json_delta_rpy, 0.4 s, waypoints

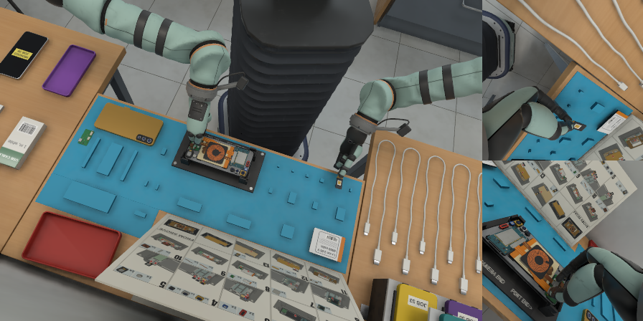R 328 -267 56, 1 0 -100, 92 -38 1, 5, tips 12 26 104, 13 51 105, 6 38 52. L 431 65 41, 86 -51 -6, 9 4 99, 0, tips 14 -35 104, 15 -44 105, 5 -38 52. Base. Camera 647 -244 724, -36 10 -93, 7 99 8

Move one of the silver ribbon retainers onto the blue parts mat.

{"right": {"position": {"x": 9.3, "y": -76.0, "z": 3.5}, "grip": 0.00, "thumb": {"thumb_x": 1.2, "thumb_y": 9.0, "thumb_z": -3.0}, "index": {"index_x": 1.4, "index_y": -8.1, "index_z": -2.8}, "middle": {"middle_x": 0.0, "middle_y": 0.0, "middle_z": -0.1}}, "left": {"position": {"x": 0.0, "y": -0.2, "z": 0.0}, "thumb": {"thumb_x": 1.5, "thumb_y": -7.9, "thumb_z": -3.1}, "index": {"index_x": 0.8, "index_y": 9.6, "index_z": -3.9}, "middle": {"middle_x": 0.0, "middle_y": 0.0, "middle_z": -0.1}}}
